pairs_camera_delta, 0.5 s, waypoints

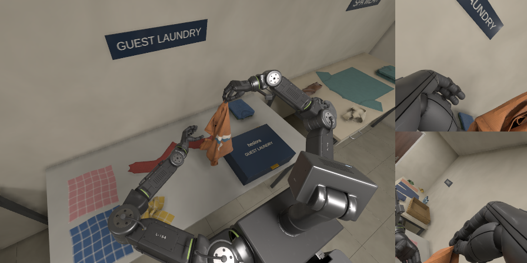R 123 -133 773, -60 59 54, -78 -27 -57, 0, tips 11 38 103, 18 40 105, 3 41 106, -11 38 102, -23 39 92. L 4 3 892, 86 -29 42, 49 69 -54, 51, tips 13 -8 105, 18 -71 106, 3 -71 105, -10 -72 102, -23 -73 92. Base. Camera 1116, 5 -64 -77

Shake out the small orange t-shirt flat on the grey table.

R: position x=+0 y=+0 z=+0 thumb thumb_x=+9 thumb_y=+40 thumb_z=-31 index index_x=-4 index_y=-25 index_z=-16 middle middle_x=+2 middle_y=-15 middle_z=-9 ring ring_x=+0 ring_y=+0 ring_z=+0 little little_x=+0 little_y=+1 little_z=+0 | L: position x=+17 y=-5 z=+8 grip=+1 thumb thumb_x=+0 thumb_y=+0 thumb_z=+0 index index_x=+0 index_y=-1 index_z=+0 middle middle_x=+0 middle_y=+0 middle_z=+0 ring ring_x=+0 ring_y=+0 ring_z=+0 little little_x=+0 little_y=-1 little_z=+0 | base forward=+0 left=+0 turn_left=+0.0
